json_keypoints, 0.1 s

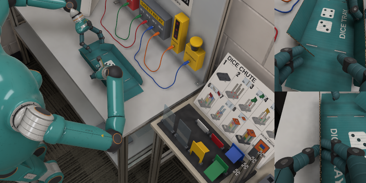R 464 39 34, 2 70 -71, 100 1 4, 0, tips 0 -6 143, 12 7 144, -12 7 145. L 544 184 47, 15 -70 -70, -98 -18 -3, 61, tips 0 40 145, 12 -38 147, -12 -39 147. Base. Camera -88 -1018 1527, 35 46 -81, 82 -58 3
{"right": {"points": [462.0, -45.6, 119.1, 453.9, 38.8, 33.6, 473.8, 39.1, 34.4], "thumb": [0.0, -6.1, 142.9], "index": [11.5, 7.1, 144.5], "middle": [-11.5, 6.9, 144.5]}, "left": {"points": [526.3, 267.2, 131.3, 504.1, 176.4, 45.9, 583.7, 191.0, 48.0], "thumb": [0.0, 39.6, 145.5], "index": [11.5, -38.3, 146.7], "middle": [-11.5, -38.5, 146.6]}, "base": [0.0, 0.0, 0.000]}

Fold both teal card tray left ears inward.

{"right": {"points": [462.3, -45.1, 114.5, 453.7, 38.6, 28.4, 473.7, 39.0, 29.0], "thumb": [0.0, 13.8, 131.1], "index": [11.5, -8.9, 136.5], "middle": [-11.5, -9.0, 136.6]}, "left": {"points": [509.7, 286.9, 141.3, 488.8, 195.0, 55.8, 571.5, 213.2, 58.1], "thumb": [0.0, 41.6, 145.4], "index": [11.5, -41.3, 146.7], "middle": [-11.5, -40.2, 146.6]}, "base": [0.0, -0.1, 0.000]}
